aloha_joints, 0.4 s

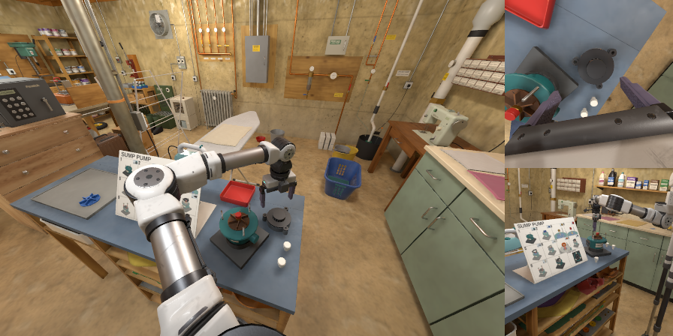R joints -41 103 90 104 77 87 -82, 724 -100 149, 0 -1 -100, 34 -94 1, 110. Torso joints 669. Base. Camera 258 -1 628, 82 -1 -57, -1 -100 0
[-0.723, 1.801, 1.563, 1.815, 1.340, 1.515, -1.438, 1.00, 0.669, 0.000, 0.000, 0.000]

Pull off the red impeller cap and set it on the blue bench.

[-0.972, 1.847, 1.438, 1.954, 1.263, 1.587, -1.355, 0.47, 0.669, 0.000, 0.000, 0.000]
